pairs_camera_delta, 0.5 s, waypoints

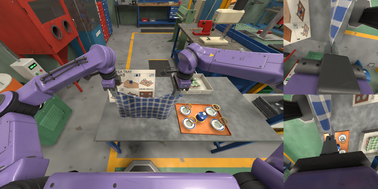R 184 -5 512, 0 64 77, 0 -77 64, 3. L -144 -5 512, 0 64 77, 0 77 -64, 6. Base. Head 0 50. Camera 1543, 0 -64 -77

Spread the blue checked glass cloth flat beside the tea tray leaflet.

R: position x=+1 y=+54 z=-37 rotation rx=-3.5 ry=+0.0 rz=+0.0 grip=+2 | L: position x=-1 y=+57 z=-34 rotation rx=-3.7 ry=+0.0 rz=+0.0 grip=-6 | base forward=+0 left=+0 turn_left=+0.0
